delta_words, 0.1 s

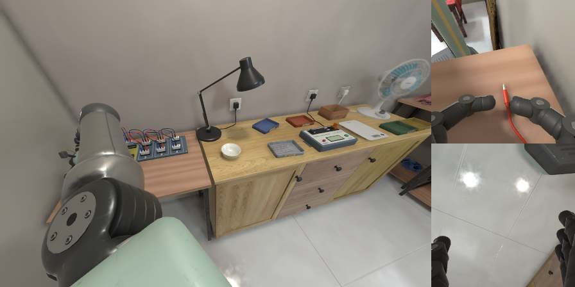R 482 556 -186, 0 100 0, -71 0 71, 126, tips 0 -75 145, 23 74 147, 0 74 147, -23 74 147. L -583 518 373, 11 58 -81, -99 14 -3, 15, tips 0 17 129, 23 -103 129, 0 -16 131, -23 -103 129. Base. Head 45 38. Camera 551, 0 62 79, 100 0 0

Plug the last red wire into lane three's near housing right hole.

L right 1 down 16 near 10 tipaway 1 close 1t500500500i500500500m500500499r500500500 B500500500
